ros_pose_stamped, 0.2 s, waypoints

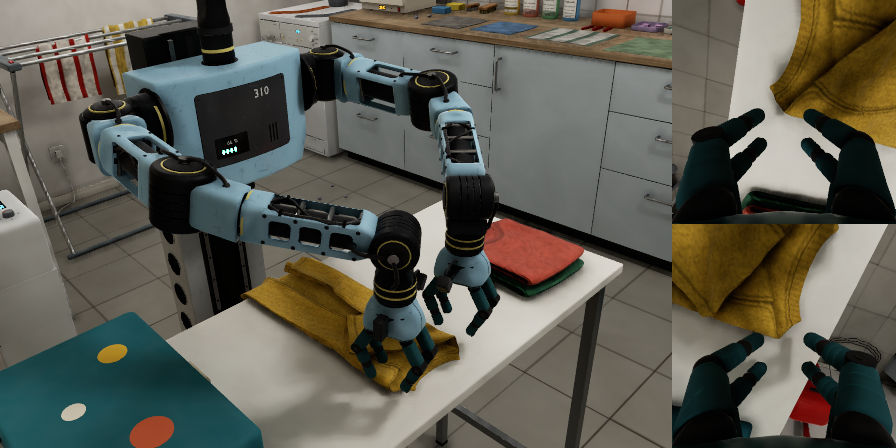R 587 -87 57, -4 -1 -100, 95 31 -4, 40, tips 19 -28 131, 19 28 131, -19 28 131, -19 -28 131. L 573 81 57, -3 -1 -100, -95 -31 3, 39, tips 19 28 131, 19 -28 131, -19 -27 131, -19 28 131. Base. Camera 1103 -593 688, -69 56 -47, 65 76 -6
right_pose: {position: {x: 0.5869, y: -0.0868, z: 0.0568}, orientation: {x: -0.589, y: -0.808, z: 0.015, w: 0.012}}
right_gripper: {position: 0.0402}
right_thumb: {thumb_x: 0.0185, thumb_y: -0.0282, thumb_z: 0.1310}
right_index: {index_x: 0.0186, index_y: 0.0282, index_z: 0.1308}
right_middle: {middle_x: -0.0186, middle_y: 0.0281, middle_z: 0.1312}
right_ring: {ring_x: -0.0186, ring_y: -0.0280, ring_z: 0.1312}
left_pose: {position: {x: 0.5730, y: 0.0808, z: 0.0570}, orientation: {x: 0.808, y: -0.589, z: -0.009, w: 0.014}}
left_gripper: {position: 0.0394}
left_thumb: {thumb_x: 0.0187, thumb_y: 0.0278, thumb_z: 0.1309}
left_index: {index_x: 0.0186, index_y: -0.0278, index_z: 0.1312}
left_middle: {middle_x: -0.0186, middle_y: -0.0275, middle_z: 0.1311}
left_ring: {ring_x: -0.0186, ring_y: 0.0277, ring_z: 0.1313}
base: {forward: 0.0000, left: 0.0000, turn_left: 0.000}

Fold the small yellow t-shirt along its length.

right_pose: {position: {x: 0.5866, y: -0.0873, z: 0.0504}, orientation: {x: -0.589, y: -0.808, z: 0.014, w: 0.011}}
right_gripper: {position: 0.0401}
right_index: {index_x: 0.0186, index_y: 0.0283, index_z: 0.1308}
right_middle: {middle_x: -0.0186, middle_y: 0.0282, middle_z: 0.1312}
right_ring: {ring_x: -0.0186, ring_y: -0.0281, ring_z: 0.1312}
left_pose: {position: {x: 0.5719, y: 0.0813, z: 0.0507}, orientation: {x: 0.808, y: -0.589, z: -0.008, w: 0.013}}
left_gripper: {position: 0.0399}
left_thumb: {thumb_x: 0.0187, thumb_y: 0.0284, thumb_z: 0.1316}
left_index: {index_x: 0.0186, index_y: -0.0281, index_z: 0.1312}
left_middle: {middle_x: -0.0186, middle_y: -0.0278, middle_z: 0.1312}
left_ring: {ring_x: -0.0186, ring_y: 0.0281, ring_z: 0.1313}
base: {forward: -0.0001, left: 0.0000, turn_left: 0.000}
